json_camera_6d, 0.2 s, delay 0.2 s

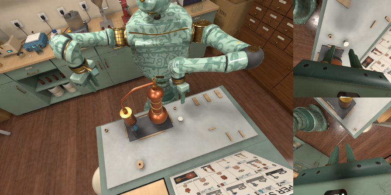R -247 -51 628, 12 54 83, -29 82 -49, 22. L 188 9 748, 20 76 62, 43 50 -75, 44. Base. Camera 804, -13 -55 -83
{"right": {"position": [-0.247, -0.051, 0.628], "rotation": [0.948, 0.183, -0.261, -0.294, 0.818, -0.494], "gripper": 0.022}, "left": {"position": [0.188, 0.009, 0.748], "rotation": [0.882, -0.416, 0.220, 0.426, 0.505, -0.751], "gripper": 0.044}, "base": [0.000, 0.000, 0.000]}

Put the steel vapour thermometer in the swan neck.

{"right": {"position": [-0.247, -0.051, 0.628], "rotation": [0.948, 0.183, -0.261, -0.294, 0.819, -0.493], "gripper": 0.022}, "left": {"position": [0.199, 0.097, 0.766], "rotation": [0.845, -0.489, 0.216, 0.514, 0.634, -0.577], "gripper": 0.044}, "base": [0.000, 0.000, 0.000]}
